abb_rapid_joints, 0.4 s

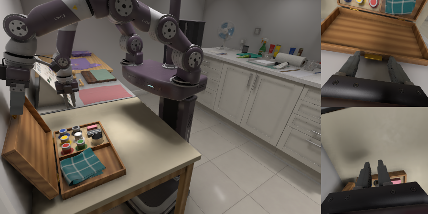R joints 10 25 37 97 0 20 -86, 409 -247 104, 0 0 -100, -97 24 0, 20. L joints -20 49 7 56 -3 52 7, 627 -13 268, 28 -7 -96, 25 97 1, 70. Torso joints 762. Base. Camera 673 612 532, -65 -60 -47, -69 72 6
T_ROB_R: MoveAbsJ [9.5,25.5,37.2,97.3,0.2,19.9,-85.6], vmax, fine, tool0;
T_ROB_R: g_MoveTo 19.8;
T_ROB_L: MoveAbsJ [-20.4,49.1,6.7,55.5,-2.6,52.0,7.2], vmax, fine, tool0;
T_ROB_L: g_MoveTo 69.7;
Set_torso [762.1];
Set_base [0.0,0.0,0.0];

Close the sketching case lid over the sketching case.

T_ROB_L: MoveAbsJ [-20.4,50.4,6.3,54.2,-2.6,52.4,7.2], vmax, fine, tool0;
Set_base [0.1,0.0,0.0];
